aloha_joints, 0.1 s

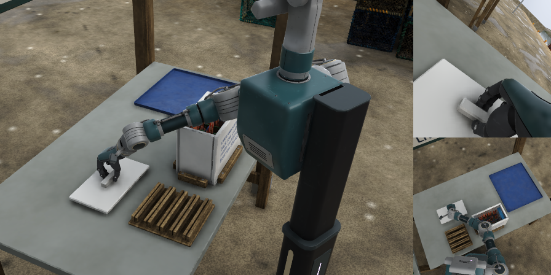R joints 58 -13 -92 51 31 -49 56, 554 269 39, -1 1 -100, 89 45 -1, 20, tips 15 30 125, 24 64 126, 6 65 125, -10 40 66, -21 39 59. Torso joints 734. Base. Camera -558 764 1063, 63 -52 -58, -61 -79 4
[1.010, -0.221, -1.612, 0.890, 0.542, -0.863, 0.984, 0.21, 0.015, 0.030, 0.125, 0.024, 0.064, 0.126, 0.006, 0.065, 0.125, -0.010, 0.040, 0.066, -0.021, 0.039, 0.059, 0.734, 0.000, 0.000, 0.000]

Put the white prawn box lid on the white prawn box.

[1.010, -0.221, -1.612, 0.890, 0.542, -0.864, 0.984, 0.02, 0.017, 0.050, 0.118, 0.023, 0.055, 0.122, 0.005, 0.057, 0.121, -0.010, 0.040, 0.063, -0.020, 0.039, 0.056, 0.734, 0.000, 0.000, 0.000]
